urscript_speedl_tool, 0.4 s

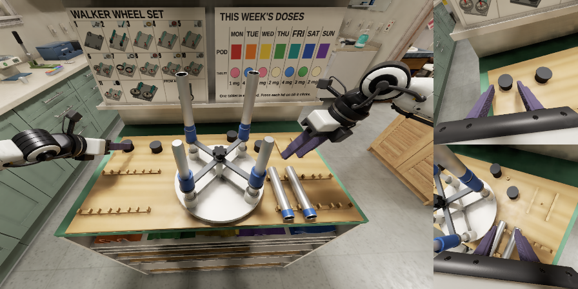R 242 358 329, -27 95 16, 93 21 30, 50. L -391 427 437, 8 70 71, 99 0 -12, 64. Base. Head -3 44. Camera 493, 0 69 72, 100 0 0

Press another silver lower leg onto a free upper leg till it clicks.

speedl(in_tool([-0.063, 0.043, 0.052, -0.25, -0.56, 0.33]), a=5) # right
rq_move(156) # right
speedl(in_tool([0.000, 0.000, 0.000, 0.00, 0.00, 0.00]), a=5) # left
rq_move(128) # left
set_base([0.000, 0.000, 0.000])
set_head([0.00, 0.00])
